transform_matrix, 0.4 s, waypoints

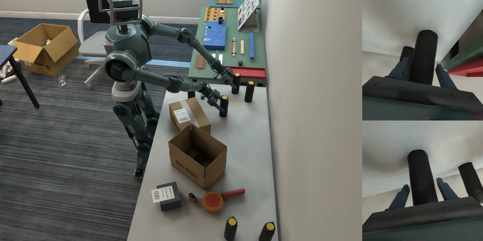R 632 -17 84, 76 -12 -64, 16 99 0, 71. L 706 231 82, 75 -17 -64, 22 98 0, 70. Base. Camera 623 -1464 1496, -13 67 -73, 99 16 -4
right matrix: -0.632 0.162 0.757 0.632 0.104 0.987 -0.124 -0.017 -0.768 0.000 -0.641 0.084; gripper: 0.071
left matrix: -0.626 0.217 0.749 0.706 0.140 0.976 -0.166 0.231 -0.767 0.001 -0.641 0.082; gripper: 0.070
base: 0.000 0.000 0.000

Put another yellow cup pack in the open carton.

right matrix: -0.632 0.162 0.758 0.633 0.104 0.987 -0.125 -0.017 -0.768 0.000 -0.641 0.084; gripper: 0.065
left matrix: -0.628 0.217 0.748 0.706 0.138 0.976 -0.167 0.231 -0.766 -0.002 -0.643 0.082; gripper: 0.065
